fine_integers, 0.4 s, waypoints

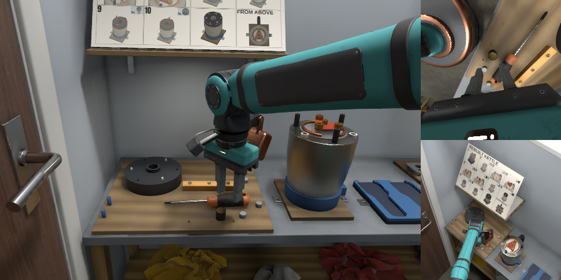R 330 274 80, 3 -2 -100, 49 87 -1, 37. Base. Camera -226 185 451, 89 22 -41, 25 -97 3
33039,27416,8009,7922,30059,-236,3689,0,0,0

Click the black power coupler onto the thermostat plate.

32064,28952,5557,7622,30444,12,3689,-1,0,0
